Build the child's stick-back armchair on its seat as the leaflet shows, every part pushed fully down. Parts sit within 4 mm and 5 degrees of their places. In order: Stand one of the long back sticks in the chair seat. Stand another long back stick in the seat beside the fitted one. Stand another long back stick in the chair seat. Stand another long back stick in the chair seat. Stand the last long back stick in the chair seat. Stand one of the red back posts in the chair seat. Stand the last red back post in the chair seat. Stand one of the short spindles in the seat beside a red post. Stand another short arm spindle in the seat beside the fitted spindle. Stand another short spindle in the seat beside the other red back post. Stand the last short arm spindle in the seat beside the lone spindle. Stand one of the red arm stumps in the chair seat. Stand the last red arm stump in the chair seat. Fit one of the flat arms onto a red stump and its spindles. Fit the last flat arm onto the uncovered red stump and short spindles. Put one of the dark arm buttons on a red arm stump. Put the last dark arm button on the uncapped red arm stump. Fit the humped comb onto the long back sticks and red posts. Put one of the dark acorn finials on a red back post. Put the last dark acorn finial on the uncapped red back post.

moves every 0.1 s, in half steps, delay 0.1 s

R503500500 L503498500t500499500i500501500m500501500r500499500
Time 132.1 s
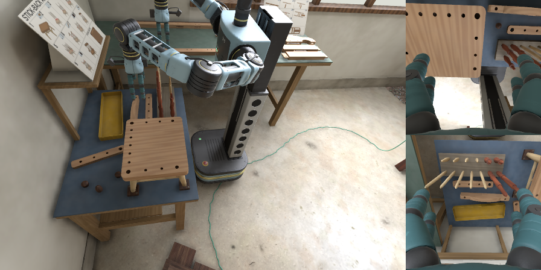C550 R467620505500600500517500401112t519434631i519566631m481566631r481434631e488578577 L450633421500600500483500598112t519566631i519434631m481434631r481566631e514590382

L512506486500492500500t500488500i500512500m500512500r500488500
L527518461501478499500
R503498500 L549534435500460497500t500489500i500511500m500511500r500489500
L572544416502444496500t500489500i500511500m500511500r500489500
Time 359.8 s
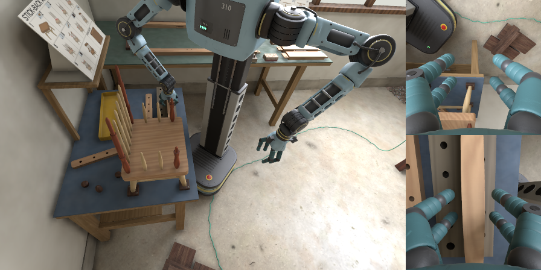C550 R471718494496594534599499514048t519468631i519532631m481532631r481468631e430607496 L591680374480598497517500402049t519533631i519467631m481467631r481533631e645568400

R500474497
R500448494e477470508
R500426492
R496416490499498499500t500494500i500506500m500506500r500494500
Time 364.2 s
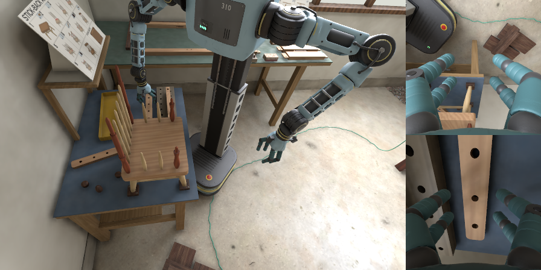C550 R434728506512599502402512485060t519462631i519538631m481538631r481462631e438601525 L591680374480598496517500402049t519533631i519467631m481467631r481533631e645568400

R499534501
R500544500
R501542501
R501530501
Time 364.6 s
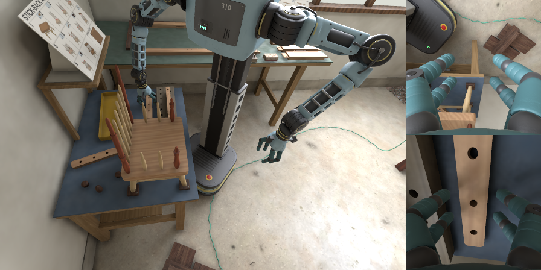C550 R434734507512599502402512485060t519462631i519538631m481538631r481462631e440605523 L591680374480598496517500402049t519533631i519467631m481467631r481533631e645568400

hold
hold
Rt500505500i500495500m500495500r500505500
hold
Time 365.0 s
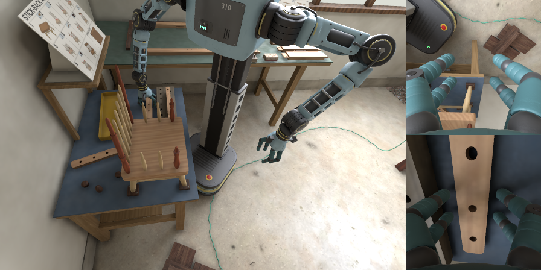C550 R434736507512599502402512485059t519462631i519538631m481538631r481462631e442608521 L591680374480598496517500402049t519533631i519467631m481467631r481533631e645568400

Rt500505500m500495500r500505500
Rt500505500i500495500m500495500r500505500
Rt500505500i500495500m500495500r500505500
Rt500505500i500495500m500495500r500505500
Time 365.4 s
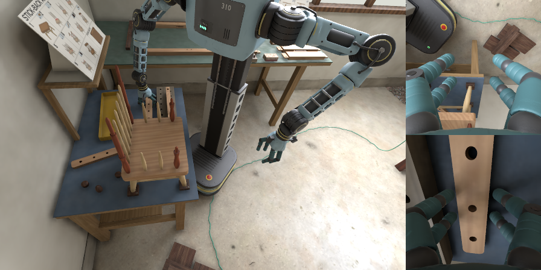C550 R434736507512599502402512485048t519469631i519533631m481532631r481468631e442608521 L591680374480598496517500402049t519533631i519467631m481467631r481533631e645568400

Rt500505500i500495500m500495500r500505500
Rt500499500i500494500m500495500r500505500
Ri500494500m500499500r500505500
Rt500505499i500493498m500492498r500507499
Rt500515496i500479493m500479493r500521493
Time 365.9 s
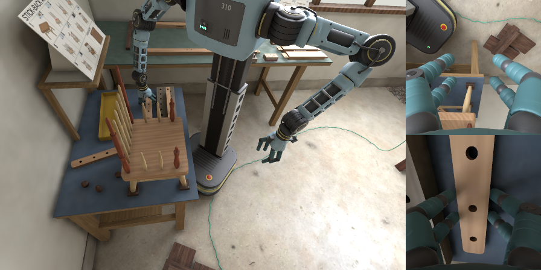C550 R434736507512599502402512485041t519471631i519527632m481528631r481472631e442608521 L591680374480598496517500402049t519533631i519467631m481467631r481533631e645568400

Rt500523492i500467486m500467486r500533486
Rt500524492i500465484m500465484r500535484
Ri500465484
Rm500465484r500534485
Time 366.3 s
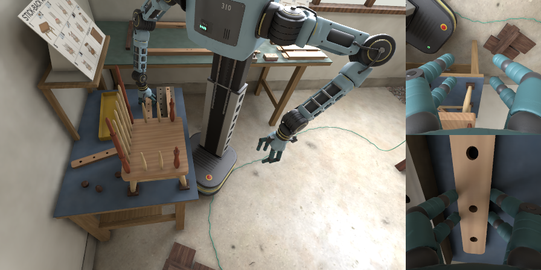C550 R434736507512599502402512485036t519474630i519526631m481526631r481474630e442608521 L591680374480598496517500402049t519533631i519467631m481467631r481533631e645568400

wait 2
R500474500
R497446497500502500500
R489420480500512500500
R482404460500524500500
R475396435499534499500
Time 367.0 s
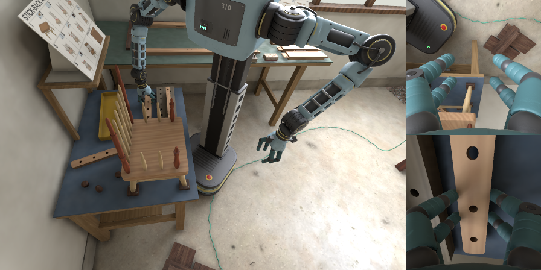C550 R434730506511599502402512487036t519474630i519526631m481526631r481474630e439602524 L591680375480598496517500402049t519533631i519467631m481467631r481533631e645568400

R472392420499538499500
R473392410499538499500
R475392406500536500500
R481390406500532500500
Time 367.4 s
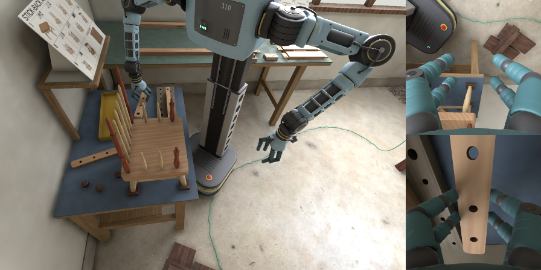C550 R429713495511599499401511506036t519474630i519526631m481526631r481474630e431589526 L591680374480598496517500402049t519533631i519467631m481467631r481533631e645568400

R482388407500528500500
R486386409499524499500
R489384409499522499500
R493382413499518499500
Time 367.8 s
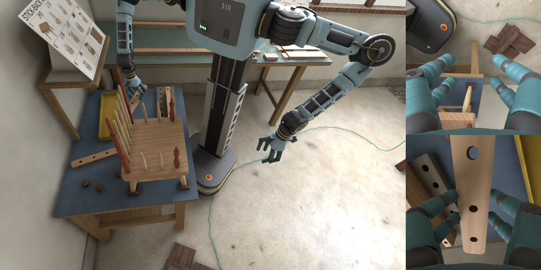C550 R426695479511599497403511523036t519474630i519526631m481526631r481474630e427579525 L591680374480598496517500402049t519533631i519467631m481467631r481533631e645568400

R494380415499516499500
R497378418499514499500
R497376421500512500500
R500374424500512500500
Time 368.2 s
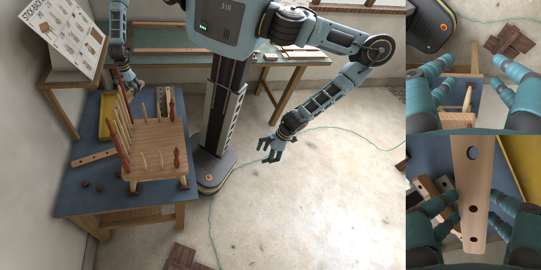C550 R425676466510599496406511532036t519474630i519526631m481526631r481474630e424570524 L591680374480598496517500402049t519533631i519467631m481467631r481533631e645568400

R500372429500510500500
R502370435500510497500
R502368441500508497500
R502364443499508499500
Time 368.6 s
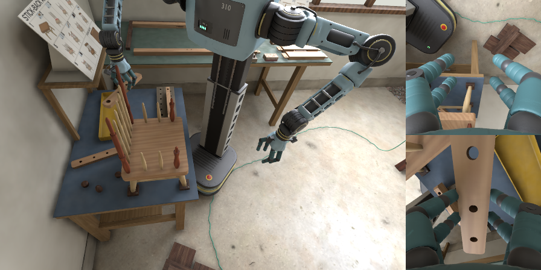C550 R425656454510599496408511538036t519474630i519526631m481526631r481474630e423565523 L591680374480598497517500402049t519533631i519467631m481467631r481533631e645568400

R502362449500508500500
R503360456500508500500
R503358462500508500500
R504356469500508500500
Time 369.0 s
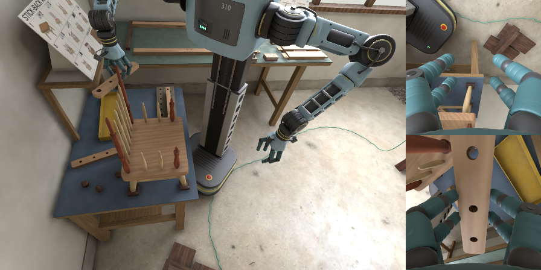C550 R425634445510599495410511542036t519474630i519526631m481526631r481474630e423564523 L591680374480598497517500402049t519533631i519467631m481467631r481533631e645568400

R505364476500508500500
R503400486
R503444494
hold
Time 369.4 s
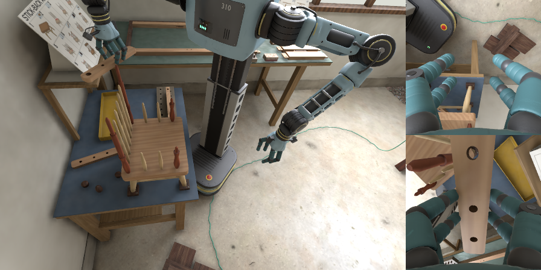C550 R426612440509599495412511546036t519474630i519526631m481526631r481474630e421570519 L591680374480598497517500402049t519533631i519467631m481467631r481533631e645568400

hold
hold
hold
R504454496500504500500
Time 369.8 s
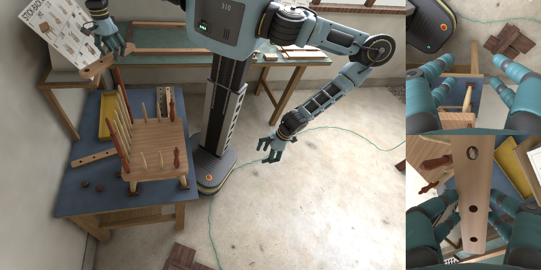C550 R426610440509599495412511547036t519474630i519526631m481526631r481475630e421571518 L591680374480598497517500402049t519533631i519467631m481467631r481533631e645568400

R509410489500508500500e483518456
R516380482500512500500e475510433
R525380477500512500500e473494424
R535396467500512500500e474476423
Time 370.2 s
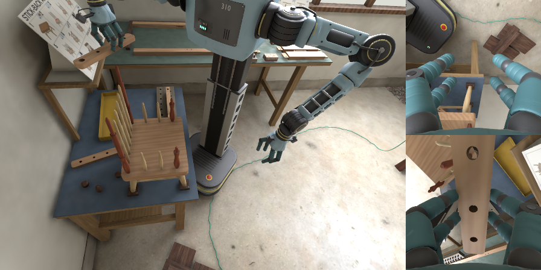C550 R427597438509599494414511551036t519474630i519526631m481526631r481475630e419573513 L590680374480598497517500402049t519533631i519467631m481467631r481533631e645568400

R545416455500512500500e477464417
R556440437500514500500e480458412
R564462422500516500500e485458407
R571484406500520500500e491458402
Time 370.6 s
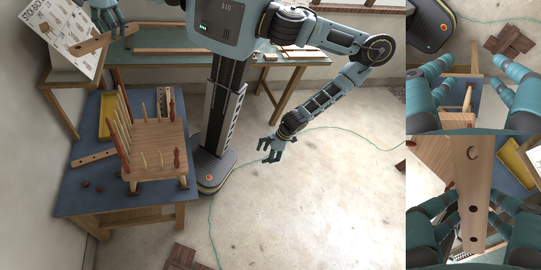C550 R434584430509599494418511557036t519474630i519526631m481526631r481475630e415569499 L591680374480598497517500401049t519533631i519467631m481467631r481533631e645567400

R576500394500522500500e499452400 Le501502504
R579514388497526500500e508450397
R578522384497530500500e515464393
R575530384497532500500e524482388
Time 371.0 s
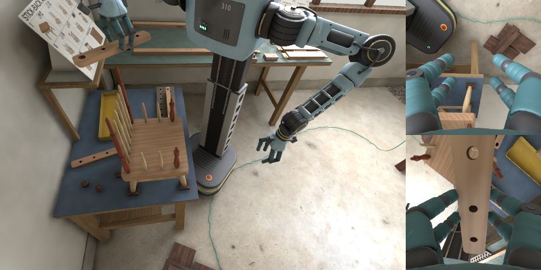C550 R446584412508600494426510567036t519474630i519526631m481526631r481474630e414561482 L591680374480598497517500402049t519533631i519467631m481467631r481533631e645568400

R573534382497534500500e532492385
R573538382497536500500
R573540382497540500500
R571540382497542500500
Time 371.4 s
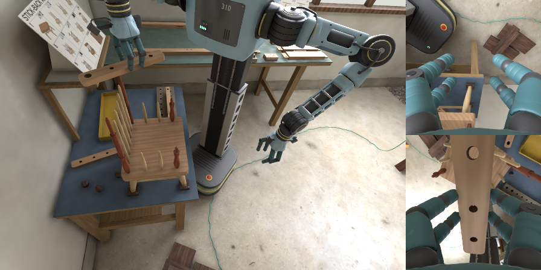C550 R458589393506600493440509580036t519474630i519526631m481526631r481474630e419559463 L591680374480598497517500402049t519533631i519467631m481467631r481533631e645568401

R569540384496544501500
R568534385494546500500
R565528388494546500500
R556518396496546498500
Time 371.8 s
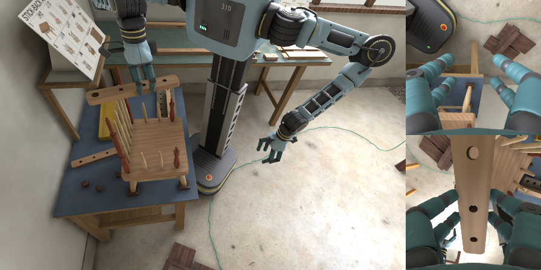C550 R469596373504600492462509592036t519474630i519526631m481526631r481474630e430559445 L591680374480598497517500402049t519533631i519467631m481467631r481533631e645568401

R546514411497542500500
R530522439497532500500
R517534468
R506532489
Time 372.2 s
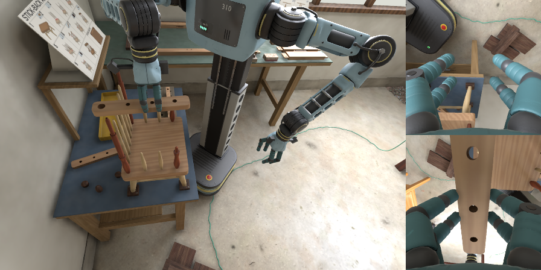C550 R477599359502600491483509598036t519474630i519526631m481526631r481474630e443558433 L591680374480598497517500402049t519533631i519467631m481467631r481533631e645568401

hold
R498506504497502500500
hold
hold
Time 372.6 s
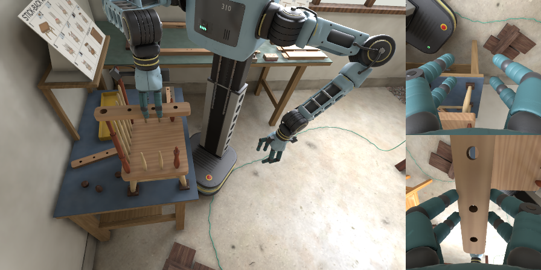C550 R477602358502599490485510598036t519474630i519526631m481526631r481474630e444560432 L591680374480598497517500402049t519533631i519467631m481467631r481533631e645568401

hold
R498506504
R498514504
R497522503501500501500
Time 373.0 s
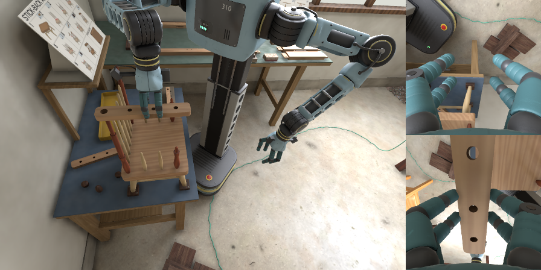C550 R477603358502599490485510598036t519474630i519526631m481526631r481474630e443560433 L591680374479598497517500402049t519533631i519467631m481467631r481533631e645568401

R498528504
R498534504497500503500
R501542504491500505500
R501548507487500509500
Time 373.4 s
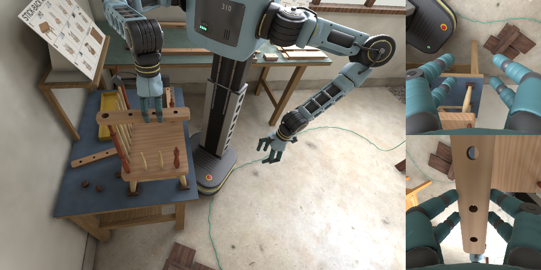C550 R477608358501599490485510598036t519474630i519526631m481526631r481474630e443562433 L591680374479598497517500402049t519533631i519467631m481467631r481533631e645568401

R503554509484500512500
R504558510481500515500
R504560510480500513500
R504560510478500515500
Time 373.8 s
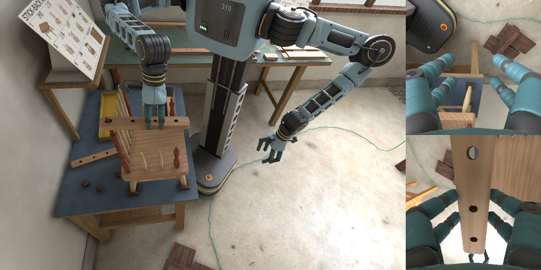C550 R477617359494598480484518597036t519474630i519526631m481526631r481475630e441566435 L591680374479598497517500402049t519533631i519467631m481467631r481533631e645568401

R503560509480500513500
R503552509484500512500
R504540507488500508500
R503528506493500504500
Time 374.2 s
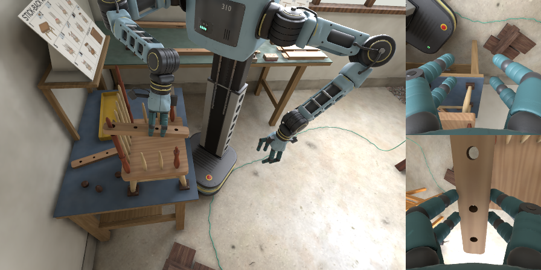C550 R477627359486595470483527595036t519474630i519526631m481526631r481475630e439569437 L591680374480598497517500402049t519533631i519467631m481467631r481533631e645568401

R501520504t500521493i500464483r500533486
R500514503499500501500
R500512503
R500510503
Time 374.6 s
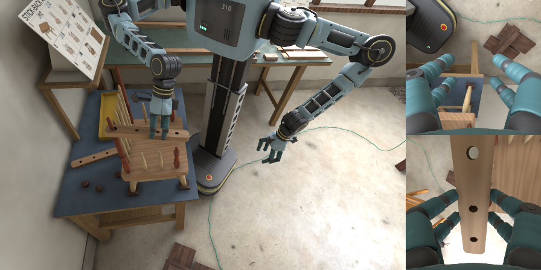C550 R478631359485594468482529594036t519474630i519526631m481526631r481474630e438571437 L591680374480598497517500402049t519533631i519467631m481467631r481533631e645568401

R500508503503500497500
R499500501509500492500
R497492500517500486500
R496486498522500482500
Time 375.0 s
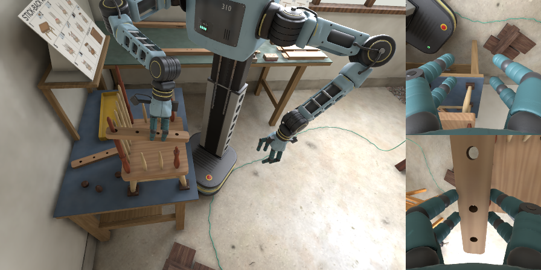C550 R478632359487595471483527595036t519474630i519526631m481526631r481474630e439572437 L591680374480598497517500402049t519533631i519467631m481467631r481533631e645568401

R494484497526500481500
R494486497526498481500
R494486497522498482500
R496490498516500488500
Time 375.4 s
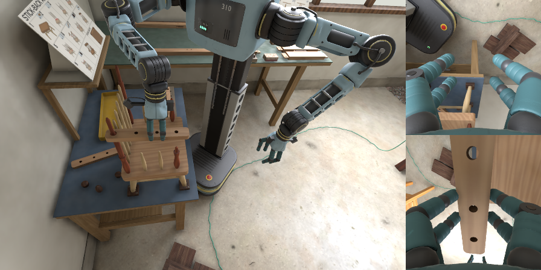C550 R477630359497599485484514598036t519474630i519526631m481526631r481474630e441572435 L591680374480598497517500402049t519533631i519467631m481467631r481533631e645568401

R499492501
hold
hold
hold
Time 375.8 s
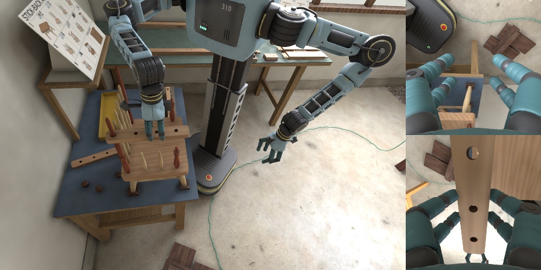C550 R477629358501600491485509598036t519474630i519526631m481526631r481474630e444572433 L591680374480598497517500402049t519533631i519467631m481467631r481533631e645568401

hold
hold
hold
R497498506
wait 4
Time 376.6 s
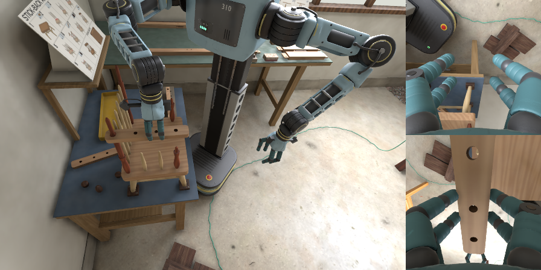C550 R477629358501600491485510598036t519474630i519526631m481526631r481474630e443572433 L591680374480598497517500402049t519533631i519467631m481467631r481533631e645568401

R500508503
R500518503
R500536503
R499552501
R500564503
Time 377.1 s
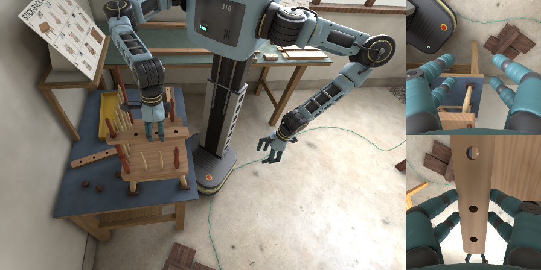C550 R477632358501600491485510598036t519474630i519526631m481526631r481474630e444573433 L591680374480598497517500402049t519533631i519467631m481467631r481533631e645568401

R500568503
R501564504500500500500
R500560503
R501544504
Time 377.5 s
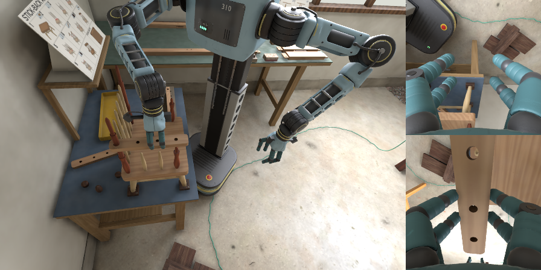C550 R477643358501600491485509598036t519474630i519526631m481526631r481474630e445578433 L591680374480598497517500402049t519533631i519467631m481467631r481533631e645568401

R500526503
R498514504
R498508504
R498508504
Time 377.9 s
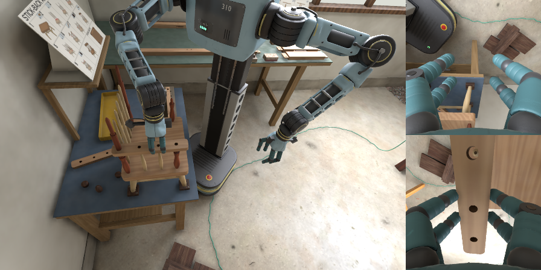C550 R477649358501600491485509599036t519474630i519526631m481526631r481474630e447581433 L591680374480598497517500402049t519533631i519467631m481467631r481533631e645568401

R500506503
R500510503
R500512503
R500514503
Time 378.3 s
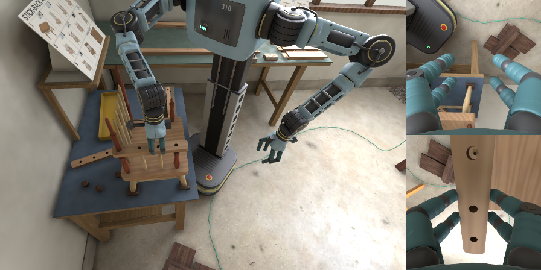C550 R477650358501600491485509598036t519474630i519526631m481526631r481474630e447581433 L591680374480598497517500402049t519533631i519467631m481467631r481533631e645568401

R500512503
R500510503
R500508503
R500508503
